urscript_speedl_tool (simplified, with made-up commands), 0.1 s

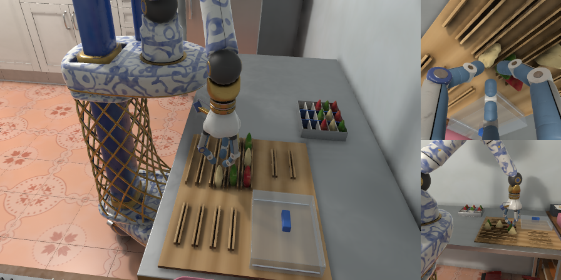R 36 541 651, 1 100 -1, 98 0 21, 21, tips 0 -19 146, 16 9 146, -16 9 146. Base. Camera 629, 1 60 80, 100 -2 0

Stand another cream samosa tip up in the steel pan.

speedl(in_tool([-0.001, -0.002, 0.044, 0.00, 0.01, 0.09]), a=5)
rq_move(217)
set_thumb([0.000, 0.000, 0.000])
set_index([0.000, 0.000, 0.000])
set_middle([0.000, 0.000, 0.000])
set_base([0.000, 0.000, 0.00])
